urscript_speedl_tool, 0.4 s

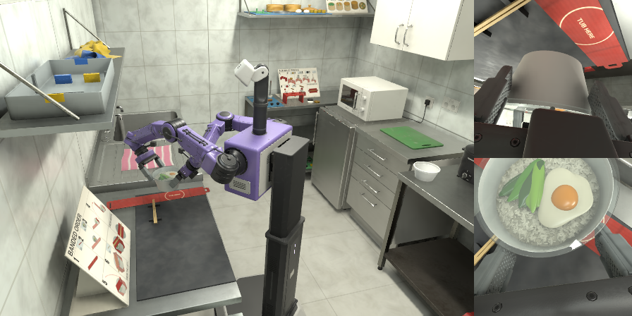R -277 839 1447, -58 77 27, 42 0 91, 94. L -391 839 1504, 57 76 -31, 47 0 88, 94. Base. Camera 986, 0 44 90, 100 -1 0

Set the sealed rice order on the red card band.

speedl(in_tool([0.000, 0.000, 0.000, 0.00, 0.00, 0.00]), a=5) # right
rq_move(0) # right
speedl(in_tool([0.000, 0.000, 0.000, 0.00, 0.00, 0.00]), a=5) # left
rq_move(0) # left
set_base([-0.003, 0.000, -0.037])
